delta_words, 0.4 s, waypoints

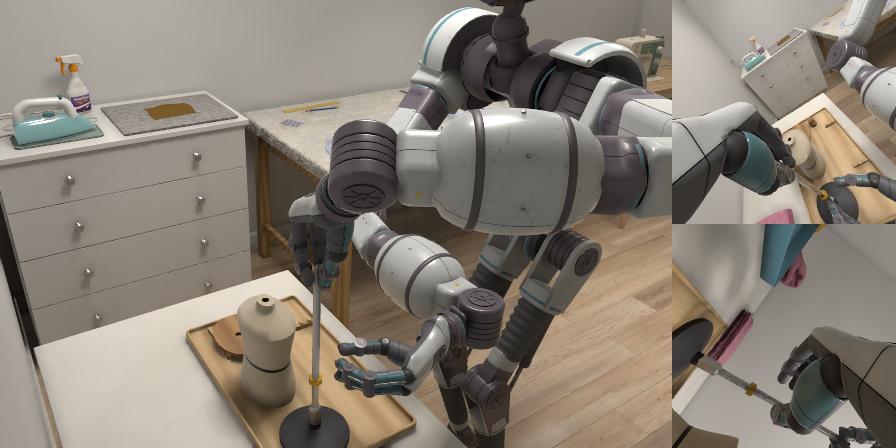R 39 656 747, -100 -1 9, -9 0 -100, 32, tips 21 32 153, 30 84 155, 6 84 154. L -9 489 744, -1 100 0, 56 1 -83, 0, tips 23 -50 153, 33 -66 154, 9 -71 155. Camera 833, 1 48 88, 100 -3 0

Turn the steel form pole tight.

R left 1 open 1t500501500i500500500m500500500 L left 4 near 1 cw 53 open 1t494492496i500504499m500506497
